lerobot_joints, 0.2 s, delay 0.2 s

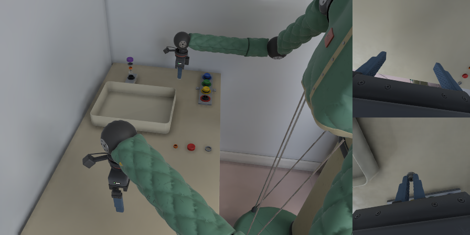R joints 5 43 -7 98 44 -95 10, 649 -547 888, 1 0 -100, 0 -100 0, 11. L joints 47 57 -54 108 68 -94 43, 716 368 1076, 0 0 -100, 0 -100 0, 110. Torso joints 916. Base. Camera 543 867 1803, 6 -75 -65, -99 -12 4
{"right_j1.pos": 5.3, "right_j2.pos": 43.4, "right_j3.pos": -7.0, "right_j4.pos": 97.6, "right_j5.pos": 43.8, "right_j6.pos": -95.0, "right_j7.pos": 10.1, "right_grip.pos": 10, "left_j1.pos": 46.8, "left_j2.pos": 57.2, "left_j3.pos": -54.0, "left_j4.pos": 107.9, "left_j5.pos": 68.4, "left_j6.pos": -94.2, "left_j7.pos": 42.7, "left_grip.pos": 100, "t1.pos": 916.2, "forward.pos": 0.0, "left.pos": 0.0, "turn_left.pos": 0.0}

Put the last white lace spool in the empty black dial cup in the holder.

{"right_j1.pos": -5.3, "right_j2.pos": 43.3, "right_j3.pos": -3.9, "right_j4.pos": 109.4, "right_j5.pos": 42.8, "right_j6.pos": -95.7, "right_j7.pos": 15.9, "right_grip.pos": 0, "left_j1.pos": 46.8, "left_j2.pos": 57.1, "left_j3.pos": -54.1, "left_j4.pos": 107.8, "left_j5.pos": 68.4, "left_j6.pos": -94.2, "left_j7.pos": 42.6, "left_grip.pos": 100, "t1.pos": 915.7, "forward.pos": 0.0, "left.pos": 0.0, "turn_left.pos": 0.0}
